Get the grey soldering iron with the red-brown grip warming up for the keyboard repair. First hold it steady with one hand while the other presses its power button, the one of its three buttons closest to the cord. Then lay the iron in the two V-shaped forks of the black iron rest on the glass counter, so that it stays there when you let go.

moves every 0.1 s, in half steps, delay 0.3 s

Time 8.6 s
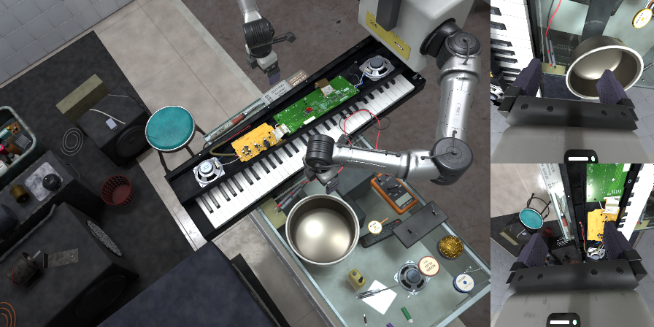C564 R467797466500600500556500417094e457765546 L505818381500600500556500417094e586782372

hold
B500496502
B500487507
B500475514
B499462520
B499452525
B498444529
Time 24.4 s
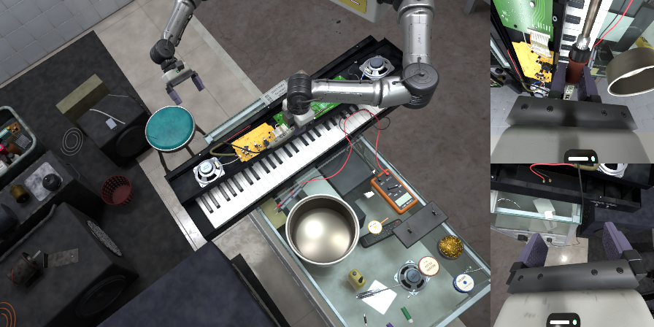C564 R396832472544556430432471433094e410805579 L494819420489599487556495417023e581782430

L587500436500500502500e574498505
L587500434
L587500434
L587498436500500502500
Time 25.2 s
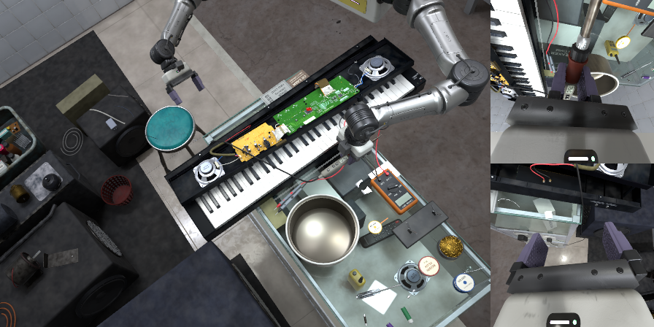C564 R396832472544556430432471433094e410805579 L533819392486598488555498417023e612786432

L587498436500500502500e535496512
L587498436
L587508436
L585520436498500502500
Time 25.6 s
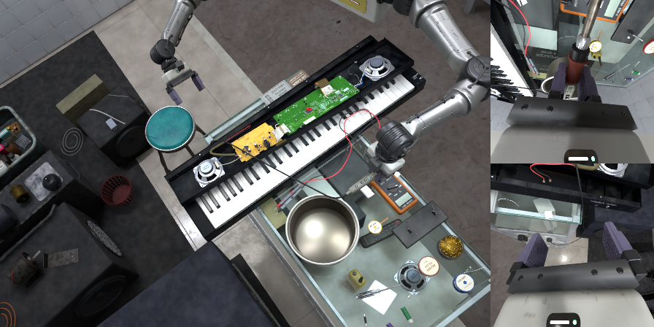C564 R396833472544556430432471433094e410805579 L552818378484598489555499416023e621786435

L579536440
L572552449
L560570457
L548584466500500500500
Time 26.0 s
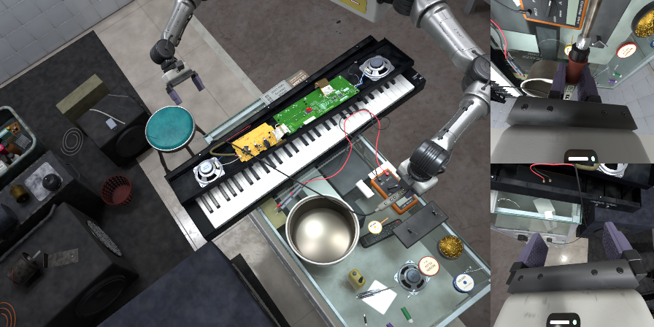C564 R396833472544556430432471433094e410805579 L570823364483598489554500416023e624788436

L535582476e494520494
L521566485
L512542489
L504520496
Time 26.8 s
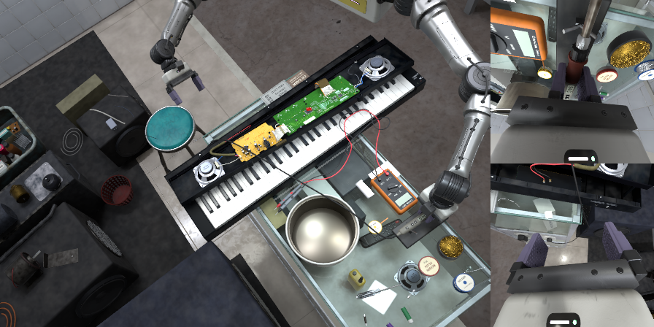C564 R396833472544556430432471433094e410805579 L583846356483598489554500416023e623795436

L502512498500498500500
L504526498
L504530498498498500500
L502524500498498500500
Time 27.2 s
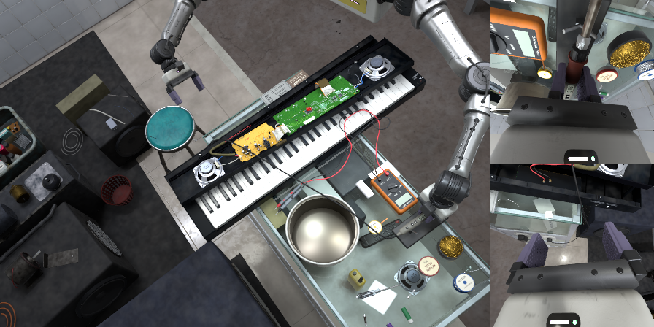C564 R396833472544556430432471433094e410805579 L583846355483598489554500416023e623796436

L502520500
L500518500
L500516498
L500514498
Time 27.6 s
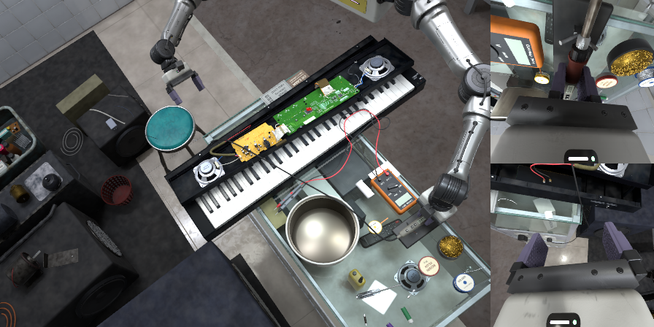C564 R396833472544556430432471433094e410805579 L584852355483598488555499417023e623798436

L500510500
hold
hold
L500500500
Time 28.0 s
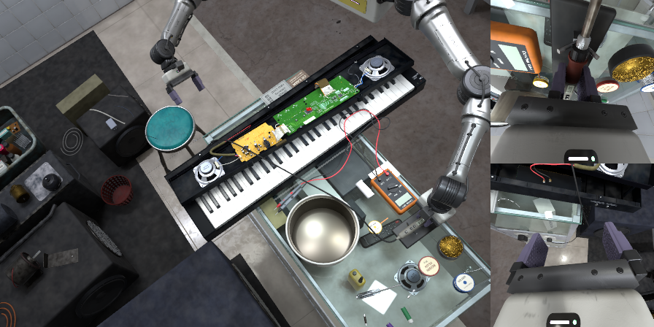C564 R396832472544556430432471433094e410805579 L583855355482598488555499417023e622799436

hold
hold
hold
L500500500500500500517
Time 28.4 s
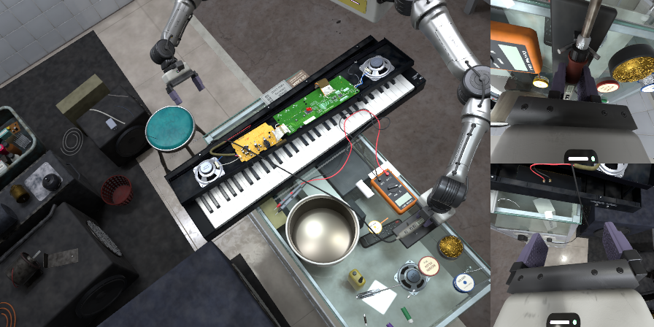C564 R396833472544556430432471433094e410805579 L583855355483598488555499417023e622799436

hold
hold
hold
hold
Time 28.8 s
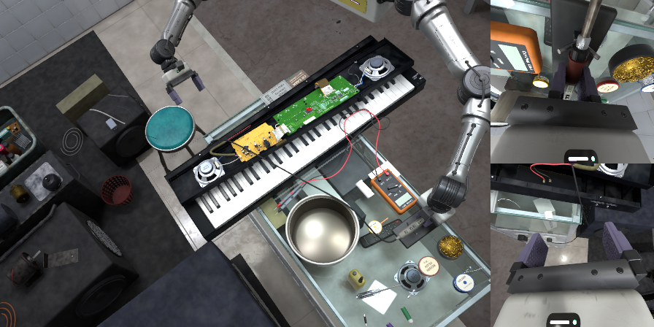C564 R396833472544556430432471433094e410805579 L583855355482598488555499417023e622799436

hold
L502494500500500500540
L506480502500500500540
L510460506500500500540
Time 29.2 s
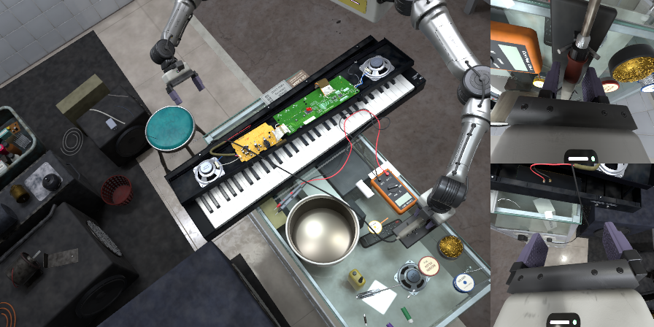C564 R396833472544556430432471433094e410805579 L583855355483598488555499417040e622799436

L513438511500500500537
L515422521
L520418535
L520422545
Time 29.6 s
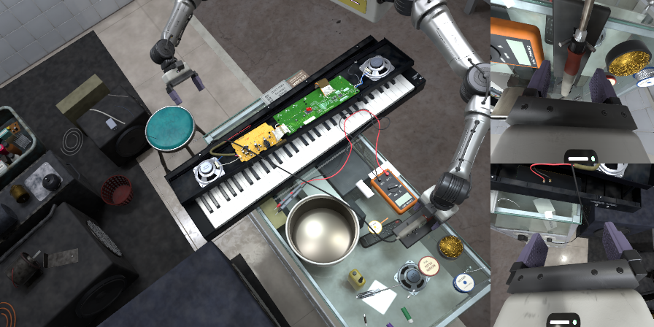C564 R396833472544556430432471433094e410805579 L585847357483598487555499417075e626796437

L520430549
L516440545
L512458535502500500500
L507474522
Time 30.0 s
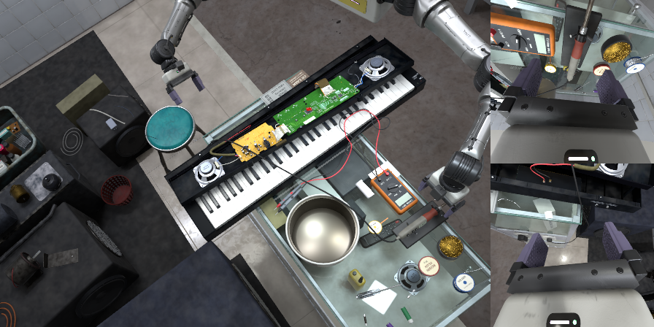C564 R396833472544556430432471433094e410805579 L589829366483598487555499417094e637791443

L502488510
hold
hold
hold
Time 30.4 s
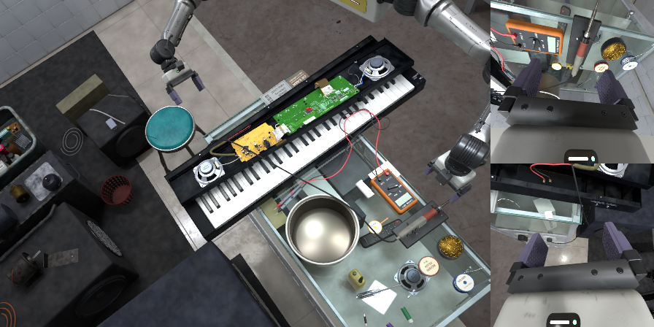C564 R396833472544556430432471433094e410805579 L591823371483598488556499417094e641790446

hold
hold
hold
hold
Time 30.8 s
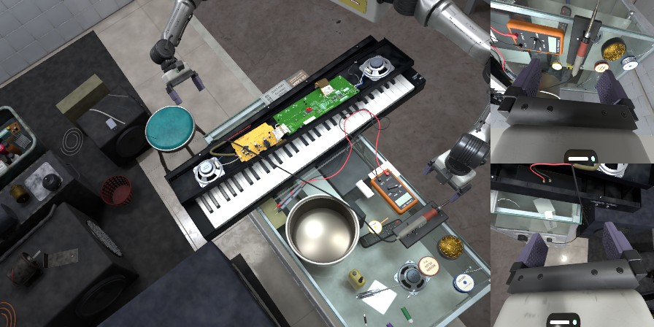C564 R396833472544556430432471433094e410805579 L591823371483598488555499417094e641790445

hold
hold
hold
hold
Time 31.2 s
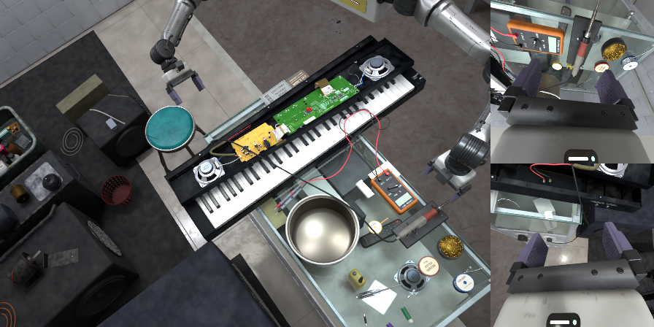C564 R396833472544556430432471433094e410805579 L591823371483598488555499417094e641790445

hold
hold
hold
hold
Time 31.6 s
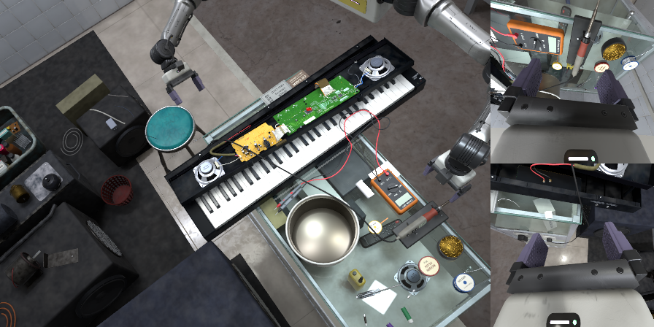C564 R396833472544556430432471433094e410805579 L591823371483598488555499417094e641790445

hold
hold
hold
hold
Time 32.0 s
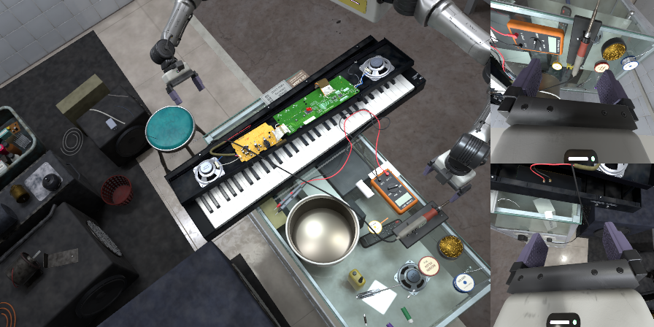C564 R396833472544556430432471433094e410805579 L591823371483598488555499417094e641790445

done
